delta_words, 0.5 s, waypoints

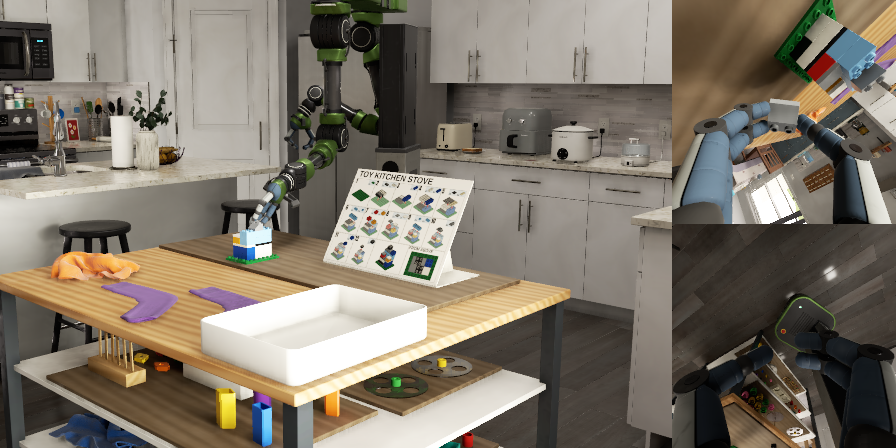R -147 290 3398, 0 100 0, 94 0 34, 21, tips 0 -19 129, 12 18 131, -12 18 131. L -248 430 2483, -52 71 -48, 2 -55 -83, 25, tips 0 20 144, 12 -22 146, -12 -23 146. Base. Camera 1410, 0 18 98, 100 0 0

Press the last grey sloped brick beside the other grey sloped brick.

R right 0 close 1t500500500i500500500m500500500 L right 20 up 37 near 45 tipaway 14 ccw 29 tipleft 4 close 15t500480492i500520493m500518494 B500500500
